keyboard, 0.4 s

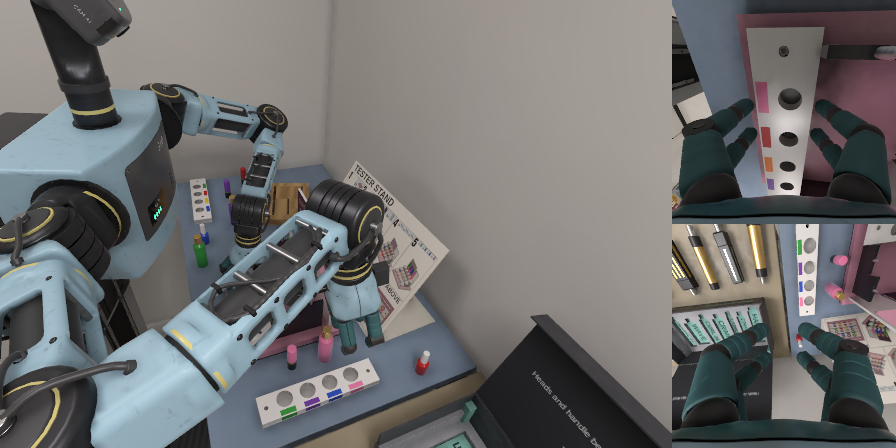R 58 455 334, 14 99 5, -29 0 96, 29, tips 19 -23 131, 19 23 131, -19 23 131, -19 -23 131. L -182 707 650, -10 99 -6, 92 12 38, 63, tips 19 40 130, 19 -39 131, -19 -40 131, -19 39 131. Base. Camera 767, 4 61 79, 100 -7 0

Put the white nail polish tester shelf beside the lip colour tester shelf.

R> x1 L> r17 z3 index 0 1 0 ring 0 -1 1
